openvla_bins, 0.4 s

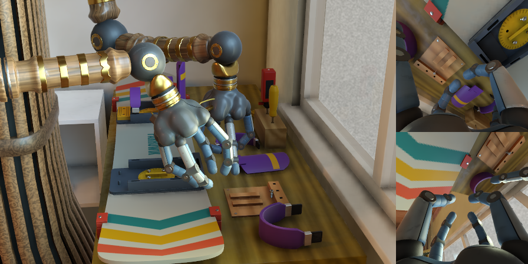R 24 92 1238, 47 84 26, 87 -39 -31, 51, tips 0 -35 179, 35 0 179, 0 35 179, -35 0 179. L 70 53 1484, 1 92 38, -99 6 -12, 15, tips 0 17 163, 146 0 157, 0 -17 163, -146 0 157. Base. Camera 743, -1 -92 -38

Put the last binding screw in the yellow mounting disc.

128 128 128 128 128 128 66 128 128 128 128 128 128 128 128 128 128 128 128 194 146 125 127 106 120 19 128 128 128 128 128 128 128 128 128 128 128 128 128 128 128
